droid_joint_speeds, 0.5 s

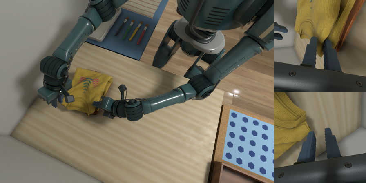R joints 75 16 -67 40 -128 68 -78, 725 -222 114, 44 -8 -89, 88 21 42, 19. L joints 43 -7 -26 58 -127 56 42, 616 -104 79, 36 -77 -53, -24 48 -85, 14. Torso joints 398. Base. Camera 631 146 684, -29 -25 -93, -68 74 1

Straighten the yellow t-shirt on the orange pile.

[0.00, 0.11, 0.04, 0.17, 0.08, 0.09, -0.04, 0.76, -0.06, 0.06, -0.01, 0.14, -0.01, 0.05, 0.04, 0.87, 0.000, 0.000, 0.000, 0.000]
